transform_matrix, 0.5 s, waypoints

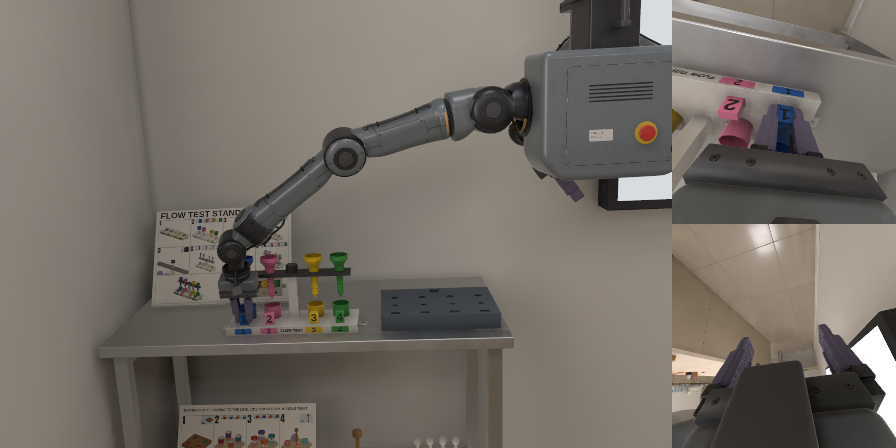R 214 -22 312, -11 -57 -81, 98 -18 0, 94. L 151 855 44, 26 -2 -96, 9 100 0, 21. Camera -1440 618 606, 98 -1 -20, -2 -100 -5
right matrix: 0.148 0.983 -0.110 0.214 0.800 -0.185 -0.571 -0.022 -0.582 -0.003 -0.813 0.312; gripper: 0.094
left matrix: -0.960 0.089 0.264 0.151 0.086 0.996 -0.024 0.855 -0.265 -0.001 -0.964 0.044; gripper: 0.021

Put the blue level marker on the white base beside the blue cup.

right matrix: 0.148 0.983 -0.109 0.214 0.800 -0.184 -0.571 -0.022 -0.582 -0.003 -0.813 0.312
left matrix: -0.961 0.088 0.263 0.150 0.085 0.996 -0.023 0.855 -0.264 0.000 -0.964 0.041; gripper: 0.038
